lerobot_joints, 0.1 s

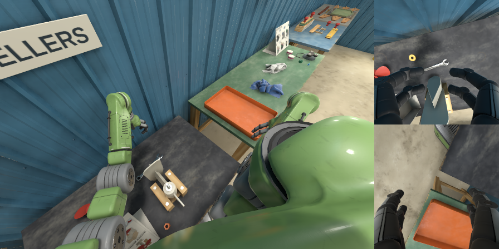R joints 66 -18 81 55 105 165 -9, 247 -564 337, 0 0 -100, 67 74 0, 126, tips 18 -74 147, 18 74 147, -18 74 147, -18 -74 147. L joints -14 21 37 55 121 147 -128, 584 73 292, 0 0 -100, 12 -99 0, 44, tips 18 30 130, 18 -30 131, -18 -30 131, -18 30 131. Torso joints 813. Base. Camera 101 -32 931, 54 -24 -81, -40 -92 0
{"right_j1.pos": 65.7, "right_j2.pos": -17.9, "right_j3.pos": 81.2, "right_j4.pos": 55.2, "right_j5.pos": 104.7, "right_j6.pos": 165.0, "right_j7.pos": -8.8, "right_grip.pos": 100, "right_thumb_x.pos": 18.4, "right_thumb_y.pos": -73.8, "right_thumb_z.pos": 146.7, "right_index_x.pos": 18.4, "right_index_y.pos": 73.7, "right_index_z.pos": 146.7, "right_middle_x.pos": -18.4, "right_middle_y.pos": 73.7, "right_middle_z.pos": 146.7, "right_ring_x.pos": -18.4, "right_ring_y.pos": -73.7, "right_ring_z.pos": 146.7, "left_j1.pos": -13.8, "left_j2.pos": 20.6, "left_j3.pos": 37.0, "left_j4.pos": 54.5, "left_j5.pos": 120.8, "left_j6.pos": 146.7, "left_j7.pos": -128.5, "left_grip.pos": 35, "left_thumb_x.pos": 18.4, "left_thumb_y.pos": 29.9, "left_thumb_z.pos": 130.4, "left_index_x.pos": 18.4, "left_index_y.pos": -29.8, "left_index_z.pos": 130.5, "left_middle_x.pos": -18.4, "left_middle_y.pos": -29.8, "left_middle_z.pos": 130.5, "left_ring_x.pos": -18.4, "left_ring_y.pos": 29.8, "left_ring_z.pos": 130.5, "t1.pos": 813.4, "forward.pos": 0.0, "left.pos": 0.0, "turn_left.pos": 0.0}

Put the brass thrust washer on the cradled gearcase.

{"right_j1.pos": 65.8, "right_j2.pos": -18.1, "right_j3.pos": 81.4, "right_j4.pos": 55.3, "right_j5.pos": 104.7, "right_j6.pos": 165.1, "right_j7.pos": -8.8, "right_grip.pos": 100, "right_thumb_x.pos": 18.4, "right_thumb_y.pos": -73.8, "right_thumb_z.pos": 146.7, "right_index_x.pos": 18.4, "right_index_y.pos": 73.6, "right_index_z.pos": 146.7, "right_middle_x.pos": -18.4, "right_middle_y.pos": 73.6, "right_middle_z.pos": 146.7, "right_ring_x.pos": -18.4, "right_ring_y.pos": -73.6, "right_ring_z.pos": 146.7, "left_j1.pos": -11.3, "left_j2.pos": 17.1, "left_j3.pos": 32.1, "left_j4.pos": 60.1, "left_j5.pos": 126.0, "left_j6.pos": 140.0, "left_j7.pos": -122.2, "left_grip.pos": 35, "left_thumb_x.pos": 18.4, "left_thumb_y.pos": 29.9, "left_thumb_z.pos": 130.9, "left_index_x.pos": 18.4, "left_index_y.pos": -30.2, "left_index_z.pos": 130.7, "left_middle_x.pos": -18.4, "left_middle_y.pos": -30.2, "left_middle_z.pos": 130.7, "left_ring_x.pos": -18.4, "left_ring_y.pos": 30.2, "left_ring_z.pos": 130.7, "t1.pos": 813.4, "forward.pos": 0.0, "left.pos": -0.1, "turn_left.pos": 0.0}
